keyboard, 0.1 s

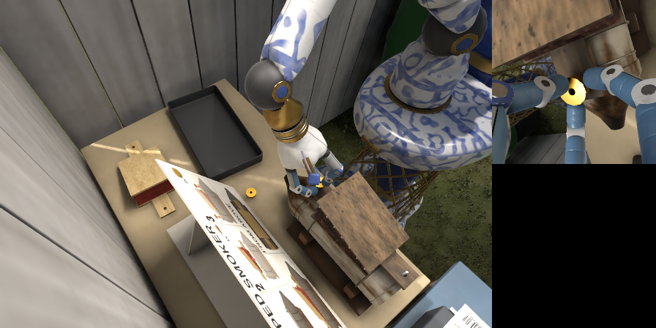R 143 559 327, 44 89 -15, -84 46 28, 20, tips 0 -14 143, 18 8 146, -18 13 146. Base. Camera 719, -1 83 55, 100 1 0

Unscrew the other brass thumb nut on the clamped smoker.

> w1 k1 e11 l1 z4
